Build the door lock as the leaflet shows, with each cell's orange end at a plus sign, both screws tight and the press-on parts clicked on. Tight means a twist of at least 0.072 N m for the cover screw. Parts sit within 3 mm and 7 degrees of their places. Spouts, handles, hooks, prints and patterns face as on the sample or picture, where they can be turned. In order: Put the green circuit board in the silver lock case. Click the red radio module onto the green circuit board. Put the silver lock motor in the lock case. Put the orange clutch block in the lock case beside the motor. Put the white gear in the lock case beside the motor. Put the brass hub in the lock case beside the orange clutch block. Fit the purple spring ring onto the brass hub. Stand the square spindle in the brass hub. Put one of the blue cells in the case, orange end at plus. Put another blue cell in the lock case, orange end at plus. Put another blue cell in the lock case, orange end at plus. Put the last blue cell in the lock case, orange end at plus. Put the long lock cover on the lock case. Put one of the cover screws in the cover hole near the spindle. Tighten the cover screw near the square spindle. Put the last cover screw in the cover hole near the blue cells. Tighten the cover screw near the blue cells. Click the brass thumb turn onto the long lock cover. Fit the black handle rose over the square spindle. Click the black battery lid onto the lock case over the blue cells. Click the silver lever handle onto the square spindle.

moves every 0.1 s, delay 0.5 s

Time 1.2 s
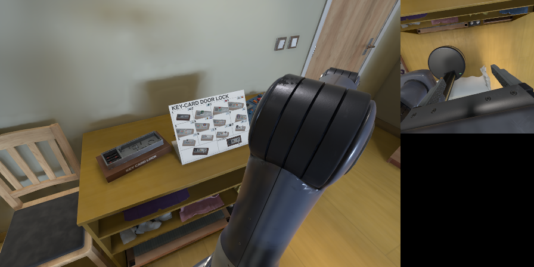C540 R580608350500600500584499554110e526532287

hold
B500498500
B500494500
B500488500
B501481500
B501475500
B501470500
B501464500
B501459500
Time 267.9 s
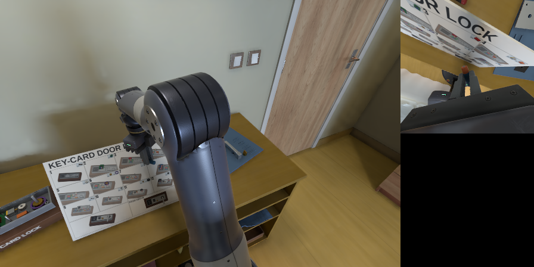C540 R454627363506600493541504591013e494537302

B507542500
B508550501
B509556501
B511561500
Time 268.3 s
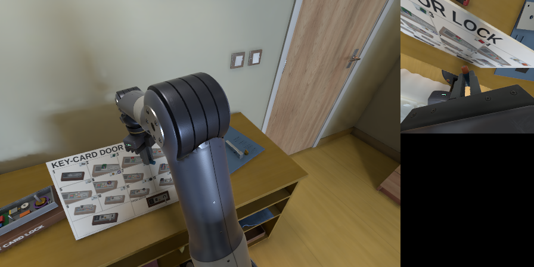C540 R454627363506600492541505591013e495538302

B511565500
B511566501
B511566501
B511565500
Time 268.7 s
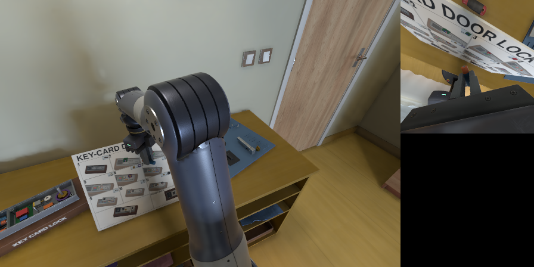C540 R454627363506600493541504591013e494537302

B511561500
B510557501
B509552501
B507544500
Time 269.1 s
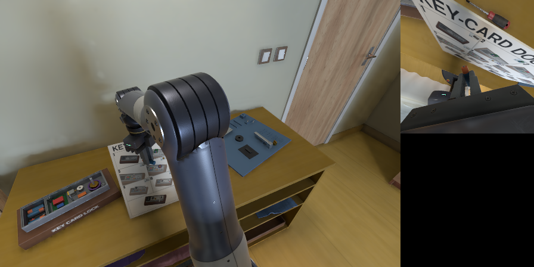C540 R454627363506600493542504591013e494537302

B506536500
B505527500
B503517500
B501508500
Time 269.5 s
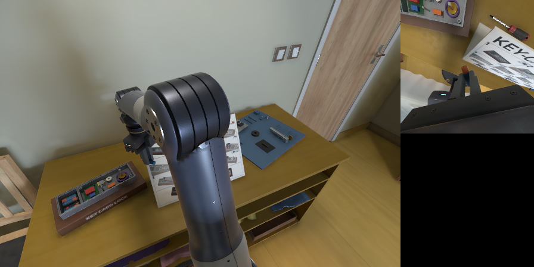C540 R454627363506600493542504591013e497537303

hold
hold
hold
hold
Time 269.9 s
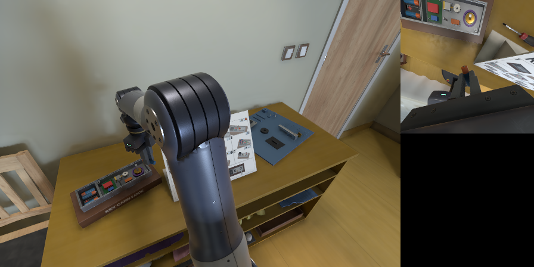C540 R454627363506600493542504591013e495537302

R493503498500497500500
R484507497499494500500
R472513495499489501500
R462517494498484501500
